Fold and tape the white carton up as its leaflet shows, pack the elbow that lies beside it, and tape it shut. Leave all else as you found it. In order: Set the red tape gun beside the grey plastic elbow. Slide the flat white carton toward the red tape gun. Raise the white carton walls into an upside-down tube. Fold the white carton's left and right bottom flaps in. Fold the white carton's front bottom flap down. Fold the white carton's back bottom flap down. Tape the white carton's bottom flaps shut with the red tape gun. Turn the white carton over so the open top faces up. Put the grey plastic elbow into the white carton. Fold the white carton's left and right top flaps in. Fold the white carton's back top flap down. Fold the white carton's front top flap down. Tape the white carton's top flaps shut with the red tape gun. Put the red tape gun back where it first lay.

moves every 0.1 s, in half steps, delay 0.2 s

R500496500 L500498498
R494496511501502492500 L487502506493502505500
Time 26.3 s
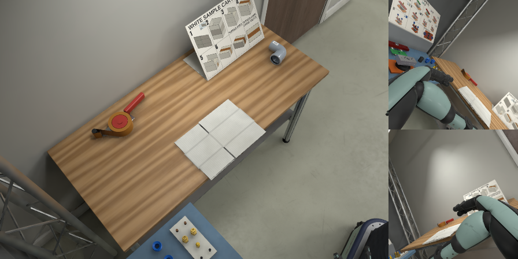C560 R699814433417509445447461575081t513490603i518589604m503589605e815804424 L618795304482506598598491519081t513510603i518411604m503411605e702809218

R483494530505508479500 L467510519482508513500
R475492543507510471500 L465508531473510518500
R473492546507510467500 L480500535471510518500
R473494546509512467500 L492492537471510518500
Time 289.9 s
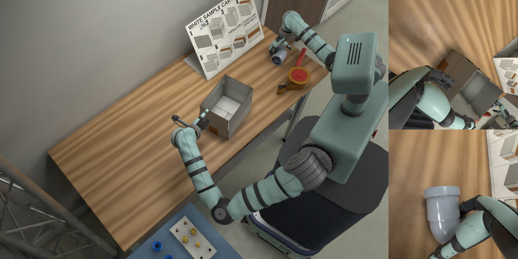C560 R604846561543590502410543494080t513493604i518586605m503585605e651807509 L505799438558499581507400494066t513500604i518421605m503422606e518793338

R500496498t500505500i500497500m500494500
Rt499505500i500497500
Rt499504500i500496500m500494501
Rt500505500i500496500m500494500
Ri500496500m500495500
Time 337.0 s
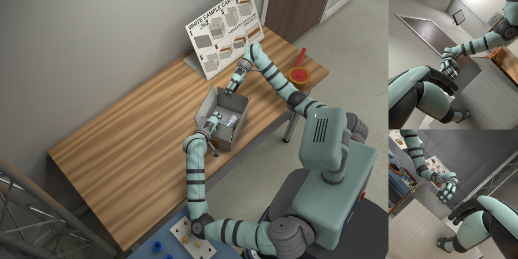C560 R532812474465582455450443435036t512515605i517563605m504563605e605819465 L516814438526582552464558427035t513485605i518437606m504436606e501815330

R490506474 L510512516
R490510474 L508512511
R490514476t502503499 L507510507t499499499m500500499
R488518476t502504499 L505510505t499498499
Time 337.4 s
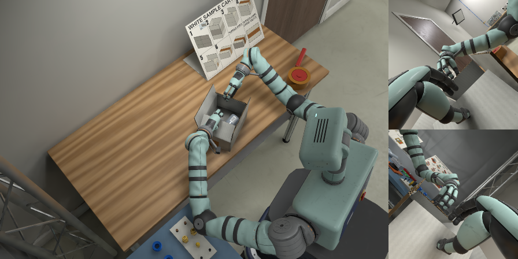C560 R530814469465582455450443435038t511513605i517563605m504563605e604822463 L518817442526582552464558427036t513486605i518437606m504436606e502816334

R489518478t502504499 L503510505
R494512485t502505500 L501506504
Rt503506500 Lt500498500
hold
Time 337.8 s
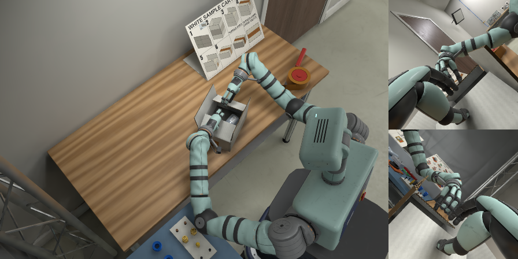C560 R528817465465582455450443435038t512513604i517563605m504563605e603825460 L519819443525582552464557427036t513485604i518437606m504437605e503817335

hold
hold
R497510491 L504506503
R496520487 L505514505
R496524487t501501500 L505518505t499499501
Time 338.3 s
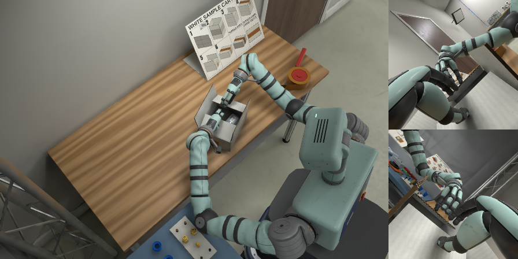C560 R528818464465582455450443435034t513517604i517563605m504563605e603825459 L519819444525582552464558427035t513484604i518437606m504437605e504817336

R495526491t501500500e491514482 L505522505
R499526494 L504524503
R500518498t500498501 L500516500t500501500
R502482502t499497501 L499482496
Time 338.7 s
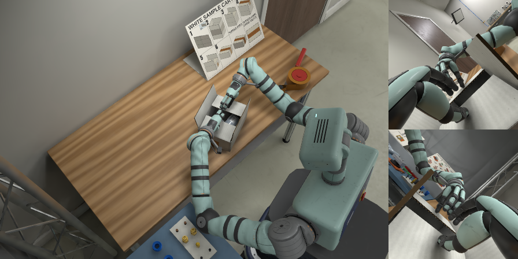C560 R527823462465582455450443435032t514519604i517563605m504563605e603828456 L519823445526582552464558427033t512483605i518437606m504437605e505819336

R505446505t499496501 L498446490t500504500
R507430507t499495501 L496430487
R507432507t499495500 L498430486500498500500t500506501i500498500m500498501
R505456505 L507444483502488500500t500510500i500493500m500493500
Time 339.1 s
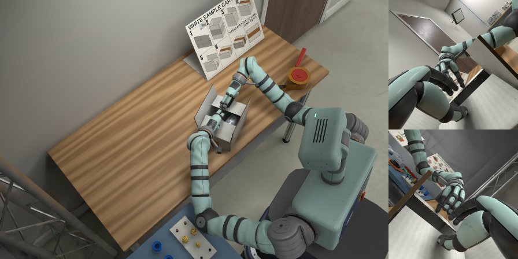C560 R527820463465582455450443435033t514518605i517563605m504563605e603827458 L519820444525582552464558427032t512482604i518437606m504437605e504817336

Rt499500500 L517460480504478499500t500510500i500490500m500490500
Rt500501500 L522468477507474497500
L524468475506472499500
L524468477506472499500
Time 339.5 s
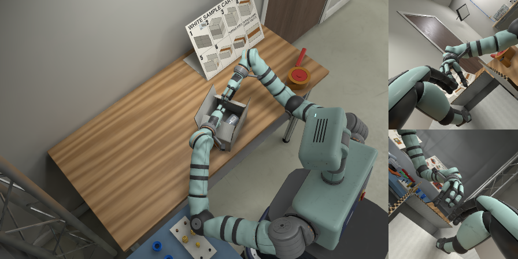C560 R528810465465582455450443435037t513514605i517563605m504563605e603822462 L520808441521581555471559424048t512491605i518431606m503430605e500812332

R499498496502500500500t500498500i500503500m500503500 L523470479506474499500
R491500491511496494500t500492500i500508500m500508500e480486499 L527474480506474499500
R482502485523490485500t500487500i500513500m500513500 L529478480507472497500
R478504482527488482500t500486500i500514500m500514500 L535488483508472499500
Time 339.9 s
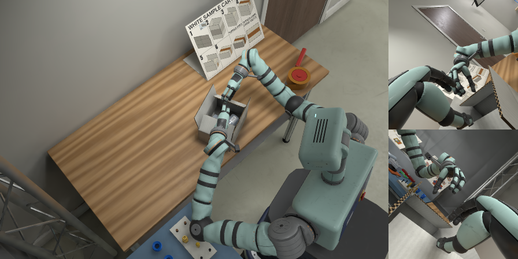C560 R528811464465582455450443435037t513515605i517564605m504564605e602822462 L524802437509578562488562423056t512495605i518427606m503426605e500814329

R478504482529490484500 L542496488510472502500
R479504481529490484500t500493499 L548502491510472502500
R478504482527490484500t500496499 L550506492512474502500
R478504482527490484500 L552508492512474504500
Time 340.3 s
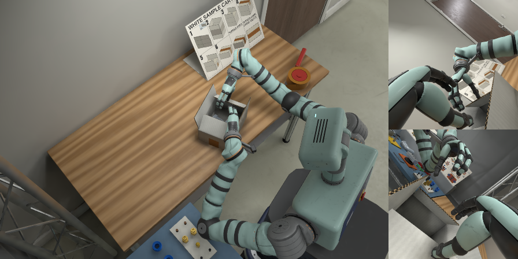C560 R523812462478593469450462422067t513500605i518579605m504579605e597815463 L531799434496574567504567426056t512495605i518427606m504426605e507824333

R479504481527490484500 L552510492510472504500
R479504481527490484500t499500500 L552508492510472502500e563534526
R481504481527490484500t499501500 L548506491512474502500e543518523
R488502486516494490500 L529502494508484503500e522508514
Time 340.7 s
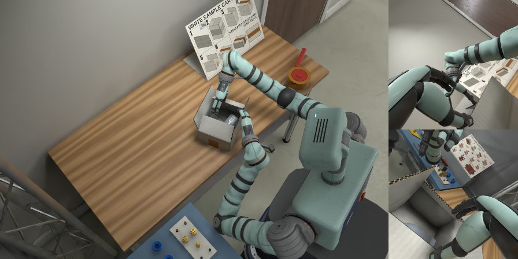C560 R519814459492599488453486413072t513496604i518580605m504580605e590808462 L542801433480568570518573434056t512495605i518427606m504426605e523836340

Rt500502501 L510500498e505502505
Rt500502501 L502498498500500500500e496498499
R502496498t500503501
R502496498
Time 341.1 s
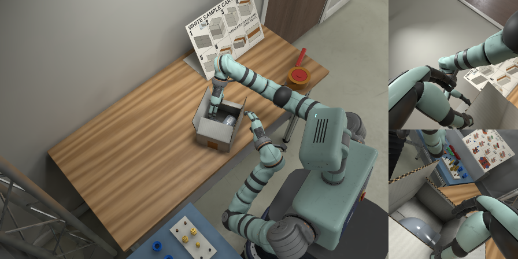C560 R516816457500600500457500410072t513496604i518580605m504580605e586803461 L548802432470564571525577441056t512495605i518427606m504426605e530839343

hold
Rt500502500
R502498498502500500500
Rt500502500
R502496498
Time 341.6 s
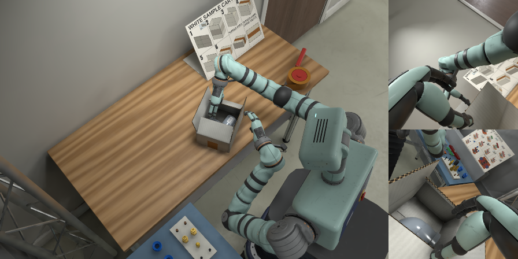C560 R516816457500600500457500410070t513498605i518580605m504580605e586803461 L548802432471564571525577441056t512495605i518427606m504426605e529839343

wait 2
Rt500498500i500502500
Rt500491499i500510497m500506499
Rt498481494i500520492m500516495
Rt499477488i500524486m500522490
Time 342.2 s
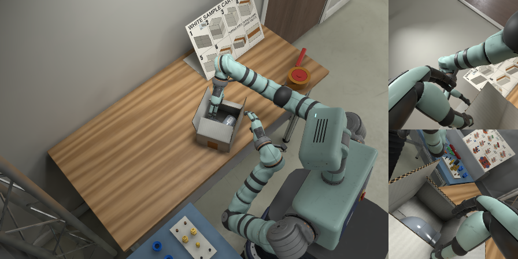C560 R516816457500600501457501410072t513497605i518582605m504581605e586803461 L548802432471564571525577441056t512495605i518427606m504426605e529839343

Rt500480486i500519488m500521489
Ri500511492
Rt501494494i500505496m500509494
hold
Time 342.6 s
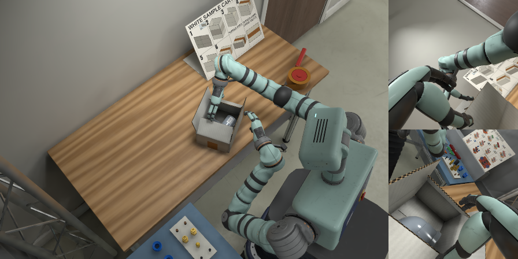C560 R516816457500600501457500410081t512472593i518607592m503604595e586803461 L548802432471564571525577441056t512495605i518427606m504426605e529839343

hold
R485496492500494500500 L500518502502492500500
R472498487500490500500 L499538506504482503500
R479520489 L499546508506480503500
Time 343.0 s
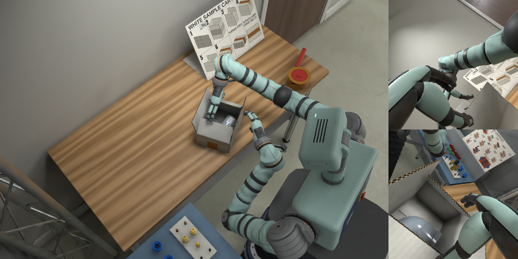C560 R516816457500600500458500409081t513469589i518610590m503611591e586803461 L548802432470564571525577441056t512495605i518427606m504426605e529839343

R493542495e491524478 L499546508506480503500
R500552498e497534479 L499546508505480505500
R504554499 L499546508505480505500
R502542498 L499546508506480503500e523512497
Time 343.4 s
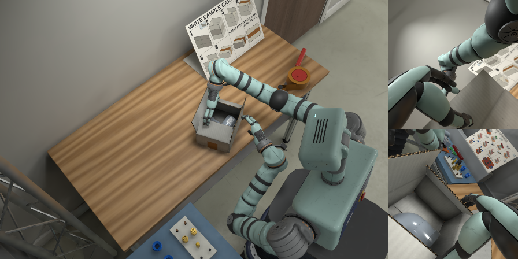C560 R512822456500600500461500408081t513469589i518610589m503611591e582804457 L547813434458561568532580449056t512495605i518427606m504426605e535843341

R500526498m500499501 L499542508506482503500e520508501
R502522498 L499524504504488503500
R502522498i500499501 L498508502500496500500
R502516500m500498502 L481498505496500497500
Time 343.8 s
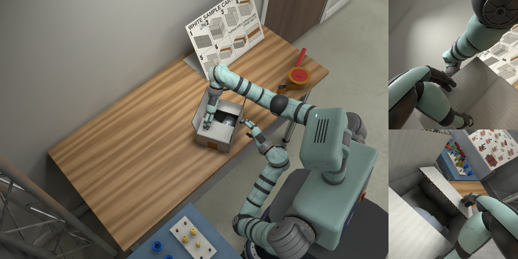C560 R512830455500600500461500408081t513468589i518611589m503612590e582809454 L546823436447556564536583457056t512495605i518427606m504426605e540846340

R502510500 L466494511495500495500
R502508500m500497502 L466496511491500493500
L470498510487500490500
L470502510486500488500
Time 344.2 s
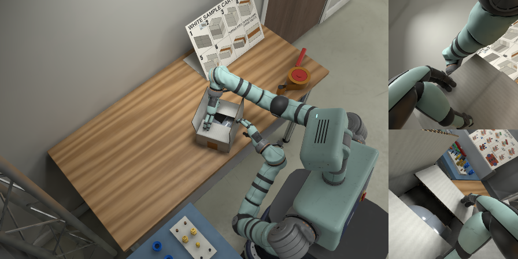C560 R512831455499600500461500408081t513468589i518610590m503612590e583810454 L542823437448559562539580455055t512495605i518427606m504427605e539845340

Rt501501501m501497503 L468508509484500487500e491492509
Ri501500500m502496503 L470512508484500485500m498497502
L475516506484498485500
L479518505484498485500m497496502
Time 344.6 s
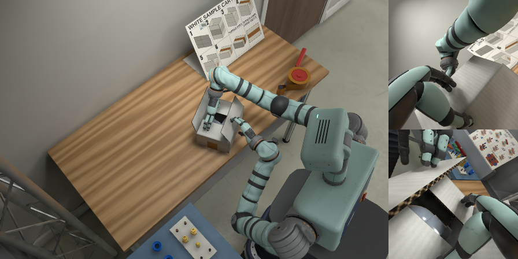C560 R512832455499600500461500408081t512469589i517610590m503612590e583810454 L536824439454570555545572446055t512495605i518427606m505428604e538844342

Rm501495503 L483520505484500485500
Rt501501501 L487520504486500488500
Rm501495504 L492520501487500490500
L496522499491500493500
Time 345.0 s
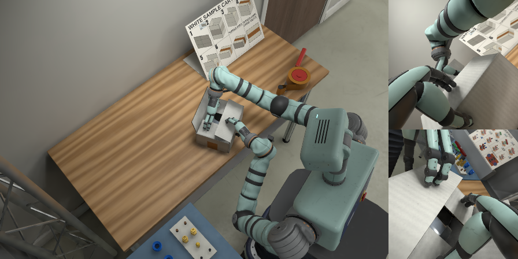C560 R512832455499600500461500408081t513469589i518610590m503612590e583810454 L533828440461580547552560439056t512495605i518427606m503425606e540844344

R502502500t501503503i500497502m501494505 L496522499
R504482503t500505505i500495504m500493505 L498514500496500497500m500502500
R503458505
R503442505i500496503m500494504 Lm501505500
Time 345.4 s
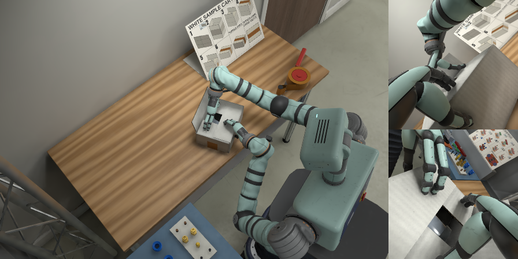C560 R512831455500600500461500408081t513470590i518608591m503611591e583810454 L532832439464583543553556437059t512495605i518425605m502422606e541844343

R503440505i500496504m500495504 Li500503500m501506500
R503440505t500501501i500496503m500495503 Lm501506500
R501442504t500502501i500495503m500495503 Lm501507500
R499446506t500503502i500494504m500495503 Lm501507500
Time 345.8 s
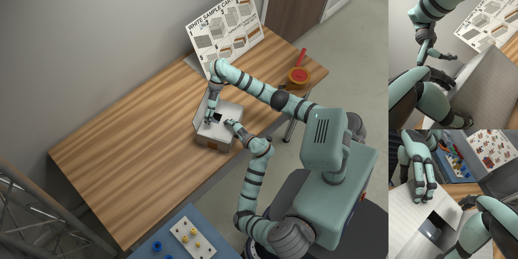C560 R513820457500600501461501408081t513474594i518603596m504602598e582804457 L532832439464583543553556436058t512495605i518426605m503423605e541844343

R493452505498500502500t500504502m500496503 Lm501508500
R484462510493510505500t500503502i500496503m500496503
R476472512489522508500t500503502i500494503m500496503 Lm501509500
R469482515486528512500t500504503i500494504m500495503 Li499503501
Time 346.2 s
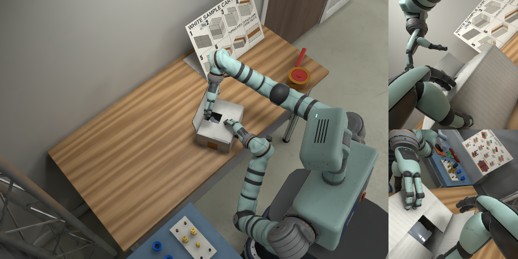C560 R511809458499600499460499408081t513478596i518597600m504597601e581795459 L532832440464583543554556437058t512495605i518426605m503423605e541844343

R465486517486528512500t500504503i500495503m500495503e490500488 Lm501510500
R463488517488528512500t500504503i500495503m500495502e490502488 Li499503500m501511499
R463490515488528512500t500504502i500494502m500494501e493502493 Le494496501
R465490515486528512500t500505502m500495500 Lm501511499
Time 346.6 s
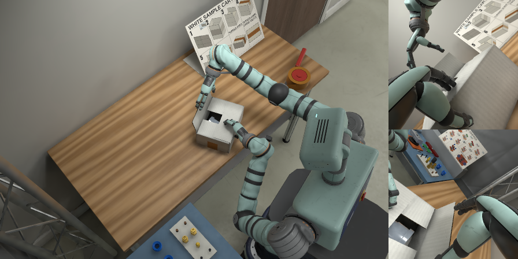C560 R504805462490599489443486419081t513482600i518591603m504591605e579793458 L532832440464583543554556437058t512495605i518426606m503423605e541844343

R465488515486530512500t500508503m500495500 Lm501506500
R463488515488530514500t500505502i500494500m500495500 Lt501495500i500504500m500503500
R465490515488526512500t500504502i500494500m500495500 Lt501493500i500505500
R480494509493516509500t500503501i500495500m500495500 Lm500503500
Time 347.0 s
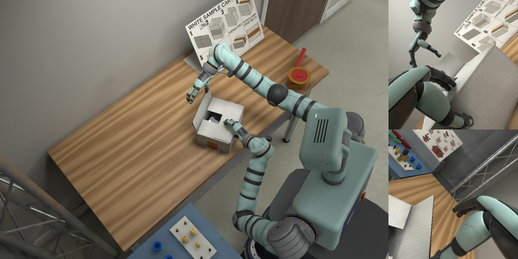C560 R495803465479596482429472435081t513489603i518586605m504585605e578793457 L532832440464583543553556437057t512495605i518427605m503424605e540844344

Rt500504501i500495500m500495500 Lt500496500
Rt500508501i500494500m500495500 Lt500498500i500504500m500503500
R500498498500500500500i500495500m500495500 Lt499500500i500503500m501502500
Rt500505500i500495500m500495500 Lt500501500
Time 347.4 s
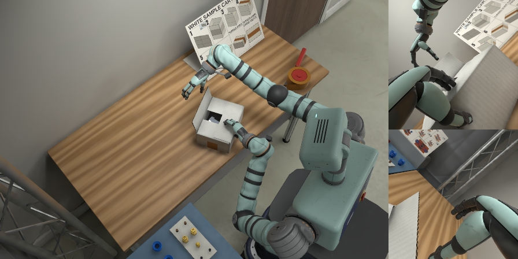C560 R491802467472594480425466444072t513493604i518577605m504578605e578794456 L532832440464583543554556437055t513492605i518426605m503423605e540844344

Rt500504500i500494500m500495500 Li500502501
Rt500504500i500495500m500495500 Lt500501500
Rt500504500i500495500m500495500 Lm500502500
Rt500504500i500495500m500495500 Lt500498500i499504500m500503500
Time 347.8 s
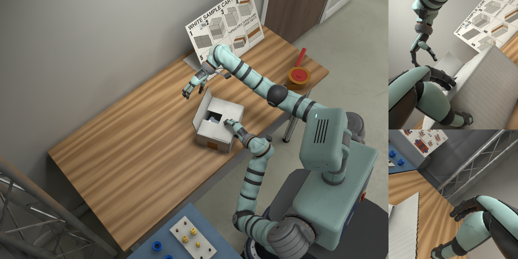C560 R491802467472594480424466444058t513501605i518570605m504572605e578794456 L532832439464583543554556437057t513493605i518425605m503423605e540844344

Rt500504500i500495500m500495500 Lt500495500i499506500m500504500
Rt500504500i500495500m500495500
Rt500504500i500495500m500495500
Rt500505500i500495500m500495500 Lt500497500
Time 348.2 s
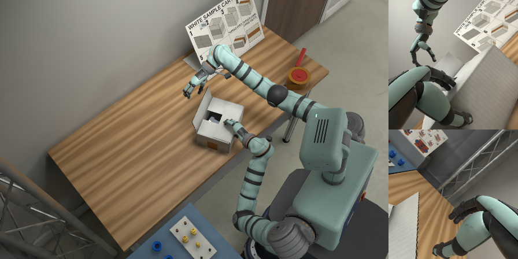C560 R491802467472594480424466444048t513505605i518565605m504566605e578794456 L532832440464583543554556437055t513492605i518426605m503423605e540844344

Rt500505500i500495500m500495500 Lt500499500i500504500m501503500
Rt500505500i500495500m500495500 Lt499500500
Rt500505500i500495500m500495500 Lt500501500i500503500m501502500
Rt500505500i500495500m500495500
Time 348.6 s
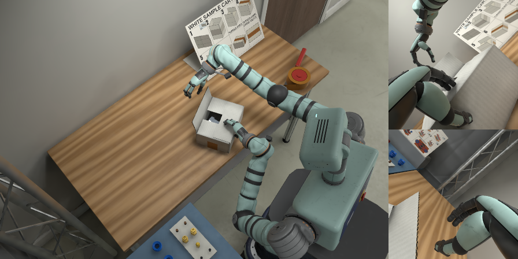C560 R491802467472594480424466444036t513511605i518558605m504560605e578794456 L532832440464583543554556436055t513492605i518426605m503423605e540844344

Rt500506500i500495500m500495500
Rt500506500i500495500m500495500
Rt500506500i500495500m500495500
R502500498t500506500i500495500m500495500
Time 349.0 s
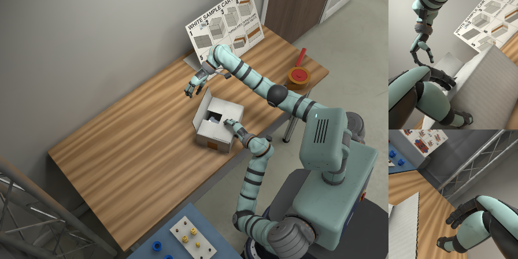C560 R491802467472594480424466444024t513517605i518552605m504554605e578794456 L532832440464583543554556437056t513493605i518425605m503423605e540844344

R502514498t500506500i500495500m500495500
R502526498t500506500i500494500m500495500
R500532498t499506500i500495500m500495500
R500532498t499506500m500495500
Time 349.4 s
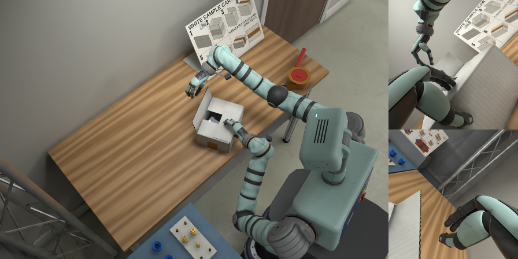C560 R491805467472594480424466444011t513524605i518546606m504548605e578795456 L532832440464583543554556437056t513493605i518425605m503423605e540844344

R503532496t500506500
R507530497t500506500
R519516493500494500500t500506500i500499500
R534502487500488500500t500507498i499495499m500498499
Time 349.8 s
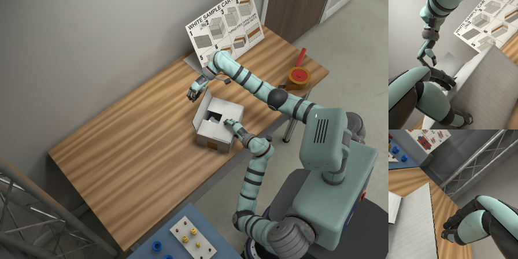C560 R492812466472594480424466444000t513531605i518542606m504542606e579800456 L532832440464583543554556437056t513493605i518425605m503423605e540844344

R545494483498482502500t502518492i498488494m500494496
R547494483495476505500t503521490i498485493m500493496
R545500485495472503500t505529483i499480489m501490494
R543506484498472500500t507531482i499480488m501490494
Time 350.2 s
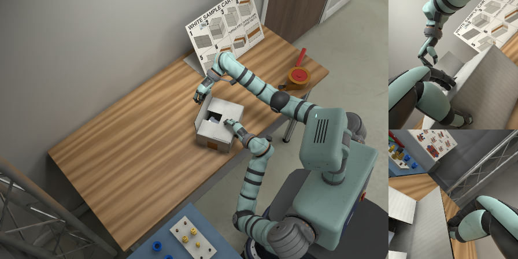C560 R499813464473593477431464437000t511535604i516540605m504540604e583806457 L532832440464583543554556436056t513493605i518425605m503423605e540844343

R536512487498474500500
R530516488498476500500t506523486i498485491m502491495 Lm500502501
R528522490500486498500t507525484i498483489m502490494
R526526490500494498500
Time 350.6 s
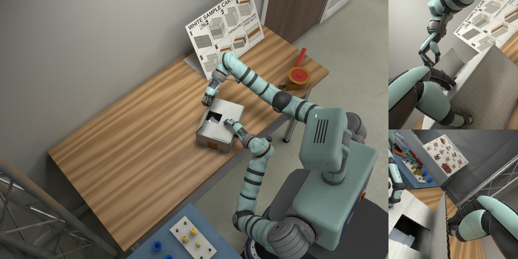C560 R507815461477593470446462425000t511541602i517537604m503541605e586808458 L532832440464583543554556436056t513493605i518425605m503423605e540844343

R522530491m502490494 Lt500499500
R517532495 Li500504501m500503500
R510532498 Lt500498500
R504530499
